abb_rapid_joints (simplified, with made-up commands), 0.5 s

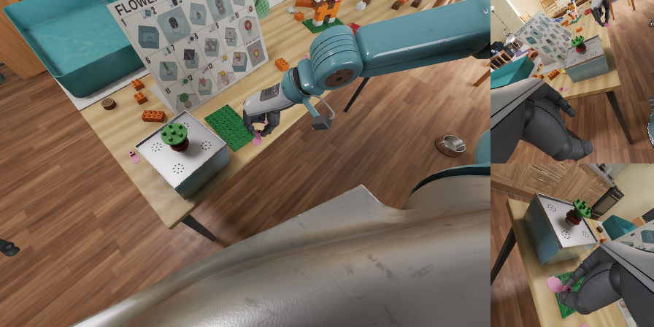R joints 108 68 -113 136 68 -42 22, 395 -175 101, 0 0 -100, 59 81 0, 1, tips 15 36 124, 16 59 125, 7 45 62. L joints 54 120 -59 140 126 -38 -31, 291 324 162, -14 -13 -98, -76 65 2, 28, tips 15 -17 124, 15 -77 126, 7 -43 74. Torso joints 255. Base. Camera 147 -26 489, 42 -19 -89, -41 -91 0
T_ROB_R: MoveAbsJ [107.8,67.8,-112.5,136.0,67.7,-42.2,21.8], v10, fine, tool0;
T_ROB_R: g_MoveTo 1.1;
T_ROB_R: Set_thumb [15.4,35.8,123.7];
T_ROB_R: Set_index [15.7,59.0,125.1];
T_ROB_R: Set_middle [6.6,44.9,62.4];
T_ROB_L: MoveAbsJ [53.8,119.8,-58.6,140.2,126.0,-37.7,-30.9], v10, fine, tool0;
T_ROB_L: g_MoveTo 28.0;
T_ROB_L: Set_thumb [15.2,-16.9,124.5];
T_ROB_L: Set_index [14.7,-76.6,125.6];
T_ROB_L: Set_middle [6.6,-43.4,74.4];
Set_torso [255.3];
Set_base [0.0,0.0,0.0];

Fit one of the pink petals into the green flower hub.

T_ROB_R: MoveAbsJ [112.9,51.5,-105.6,133.4,72.4,-48.0,33.4], v200, fine, tool0;
T_ROB_R: g_MoveTo 0.0;
T_ROB_R: Set_thumb [16.4,44.3,120.5];
T_ROB_R: Set_index [17.8,50.4,121.8];
T_ROB_R: Set_middle [6.5,44.9,62.3];
T_ROB_L: MoveAbsJ [54.3,120.2,-58.4,140.3,126.6,-38.1,-31.0], v10, fine, tool0;
T_ROB_L: Set_thumb [14.4,-16.5,124.5];
T_ROB_L: Set_middle [6.6,-43.4,74.6];
Set_torso [252.5];
Set_base [-0.1,0.1,0.0];
